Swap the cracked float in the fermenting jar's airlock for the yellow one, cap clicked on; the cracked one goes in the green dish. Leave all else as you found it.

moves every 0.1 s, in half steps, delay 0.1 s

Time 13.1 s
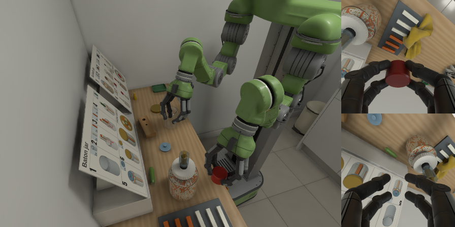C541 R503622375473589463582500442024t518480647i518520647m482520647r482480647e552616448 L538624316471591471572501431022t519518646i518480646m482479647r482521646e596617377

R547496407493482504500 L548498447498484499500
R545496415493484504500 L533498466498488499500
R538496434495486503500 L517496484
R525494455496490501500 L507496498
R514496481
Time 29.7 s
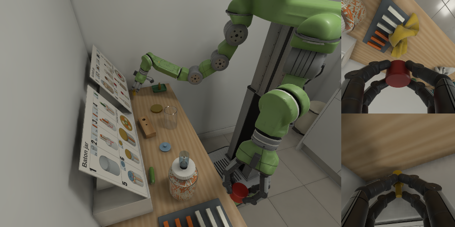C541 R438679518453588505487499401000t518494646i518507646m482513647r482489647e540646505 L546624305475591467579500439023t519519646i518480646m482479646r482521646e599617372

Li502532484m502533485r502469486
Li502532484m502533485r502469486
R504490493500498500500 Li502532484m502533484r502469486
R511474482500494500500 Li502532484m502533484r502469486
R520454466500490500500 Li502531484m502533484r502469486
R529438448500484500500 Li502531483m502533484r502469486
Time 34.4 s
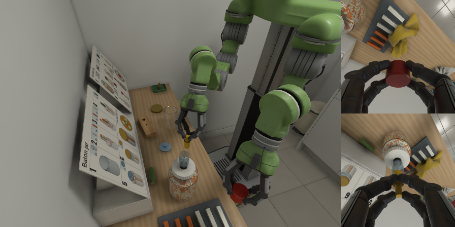C541 R515623356484590459590496456000t518494646i518507646m482513647r482489647e554613435 L547624305474591467579500439023t519519646i518480646m482479646r482521646e599617372

R489510472 Li502532483m502533484r502469486
R494522484 Li502532483m502533484r502469486
R499532496 Li502532483m502533484r502469486
R501538502 Li502532483m502533484r502469486
R501538504 Li502532483m502533484r502469486
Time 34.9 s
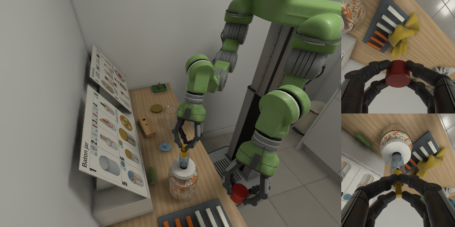C541 R513629350484590459590496456000t518494646i518507646m482513647r482489647e554614434 L547624305474591467579500439023t519519646i518480646m482479646r482521646e599617372

R501538504 Li502532483m502533484r502469486
R501530502 Li502532483m502533484r502469486
R501524502 Li502532483m502533484r502469486
R501514502 Li502532483m502533484r502469486
Li502532484m502533485r502469486
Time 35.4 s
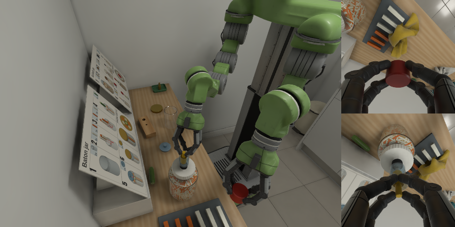C541 R513638350484590459590496456000t518494646i518507646m482513647r482489647e555619436 L547624305474591467579500439023t519519646i518480646m482479646r482521646e599617372

R501498504t500500499i500498499m500494497r500506497 Li502532484m502533485r502469486
R501496504t500495500i500504500m500499498r500500498 Li502532483m502533484r502469486
Rt500489501i500510501m500505499r500494499 Li502532483m502533484r502469486
Rt500488501i500512501m500506500r500492500 Li502532483m502533484r502469486
Rm500506500r500492500 Li502532484m502533485r502469486
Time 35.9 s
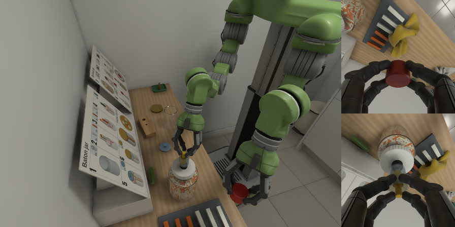C541 R513638350484590459590496456006t518489646i518511646m482514646r482487646e555619436 L547624305474591467579500439023t519519646i518480646m482479646r482521646e599617372

Rr500496500 Li502532484m502533485r502469486
Li502532483m502533484r502469486
Li502532483m502533484r502469486
Li502532484m502533485r502469486
R500498506 Li502532484m502533485r502469486
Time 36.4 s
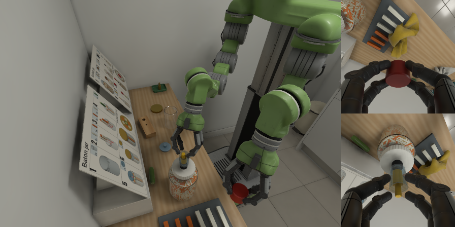C541 R513638350484590459590496456023t518480647i518519647m482520646r482481646e555619436 L547624305474591467579500439023t519519646i518480646m482479646r482521646e599617372

Li502532484m502533485r502469486
Li502532483m502533484r502469486
Li502532483m502533484r502469486
Li502532484m502533485r502469486
Li502532484m502533485r502469486
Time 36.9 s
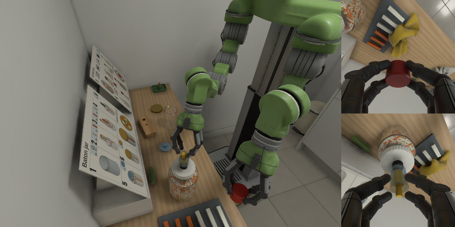C541 R513638350484590459590496456023t518480647i518519647m482520646r482481646e554619436 L547624305474591467579500439023t519519646i518480646m482479646r482521646e599617372

Li502532483m502533485r502469486
Li502532483m502533484r502469486
Li502532484m502533485r502469486
Li502532483m502533485r502469486
Li502532483m502533485r502469486
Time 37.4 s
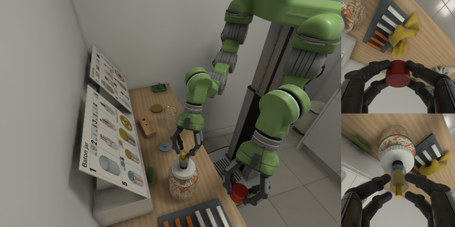C541 R513638350484590459590496456023t518480647i518519647m482520646r482481646e554619436 L547624305474591467579500439023t519519646i518480646m482479646r482521646e599617372

Li502532483m502533485r502469486
Li502532484m502533485r502469486
Li502532483m502533485r502469486
Li502532483m502533485r502469486
Li502532483m502533485r502469486
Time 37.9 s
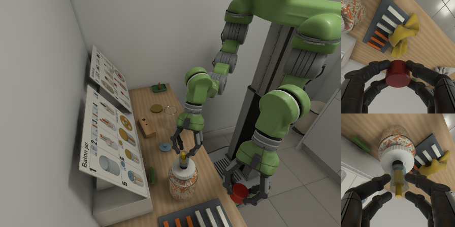C541 R513638350484590459590496456023t518480647i518519647m482520646r482481646e554619436 L547624305474591467579500439023t519519646i518480646m482479646r482521646e599617372

Li502532483m502533485r502469486
Li502532483m502533485r502469486
Li502532483m502533485r502469486
Li502532483m502533485r502469486
Li502532483m502533485r502469486
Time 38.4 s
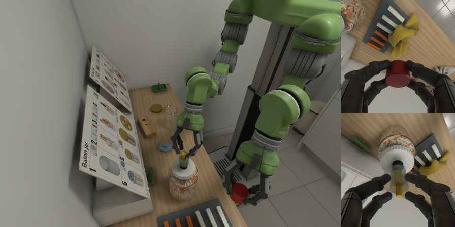C541 R513638350484590459590496456023t518480647i518519647m482520646r482481646e554619436 L547624305474591467579500439023t519519646i518480646m482479646r482521646e599617372

Li502532483m502533485r502469486
Li502532483m502533485r502469486
Li502532483m502533485r502469486
Li502532483m502533485r502469486
Li502532483m502533485r502469486
